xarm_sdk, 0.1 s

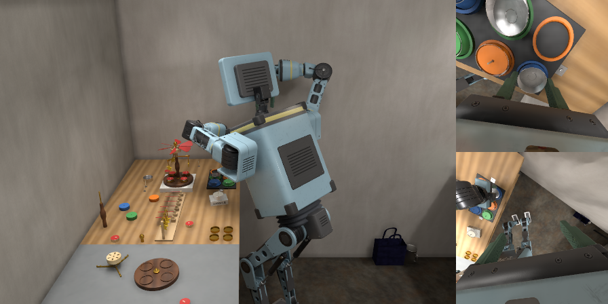R 342 -265 1187, 0 0 -100, 0 -100 0, 110. L 445 -67 839, 0 1 -100, 87 -49 0, 55. Base. Camera -1080 1307 1779, 69 -62 -38, -68 -74 -3
right.set_servo_cartesian([341.6, -264.7, 1187.1, -179.9, 0.1, 0.0])
right.set_gripper_position(850)
left.set_servo_cartesian([444.9, -67.4, 839.5, -179.9, -0.5, 60.4])
left.set_gripper_position(426)
base.move(0.0, 0.0, 0.0)

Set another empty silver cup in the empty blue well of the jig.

right.set_servo_cartesian([341.5, -264.7, 1187.1, -179.9, 0.1, 0.0])
left.set_servo_cartesian([445.0, -67.2, 834.7, -180.0, -0.5, 60.4])
left.set_gripper_position(410)
base.move(-0.2, -0.1, 0.0)
